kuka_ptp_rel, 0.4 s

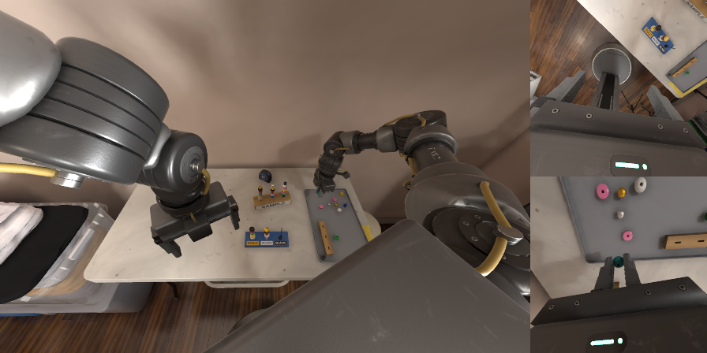R joints 79 60 -115 84 -55 -2 42, 462 -517 95, 0 0 -100, -95 30 -1, 18. L joints 144 -6 -114 126 -35 27 -136, 316 -10 430, 0 0 -100, 0 -100 0, 110. Torso joints 823. Base. Camera 120 -38 779, 60 -32 -73, -47 -88 0

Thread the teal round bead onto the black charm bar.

R: PTP_REL {A1 1.12, A2 -2.74, A3 1.85, A4 17.44, A5 -5.10, A6 -8.82, A7 17.92}
R: GRIP(0.1)
L: PTP_REL {A1 -0.10, A2 -0.09, A3 -0.04, A4 0.08, A5 0.01, A6 -0.21, A7 0.07}
SET_torso({t1 1.2})
